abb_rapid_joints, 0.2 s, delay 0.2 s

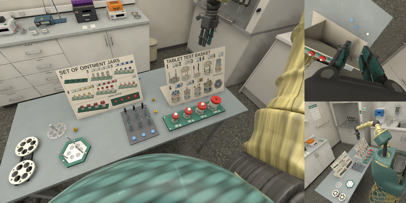R joints 136 41 11 72 -41 -72 -17, 795 -619 1163, -10 -1 -99, 23 -97 -2, 34. Torso joints 760. Base. Head -20 51. Camera 122 -26 1602, 59 -21 -78, -34 -94 0
MoveAbsJ [135.7,41.3,10.7,72.3,-41.4,-71.7,-17.5], vmax, fine, tool0;
g_MoveTo 34.0;
Set_torso [759.6];
Set_base [0.0,0.0,0.0];
Set_head [-19.6,51.3];

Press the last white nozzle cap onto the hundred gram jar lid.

MoveAbsJ [123.4,40.8,13.4,62.2,-39.7,-69.9,-19.9], vmax, fine, tool0;
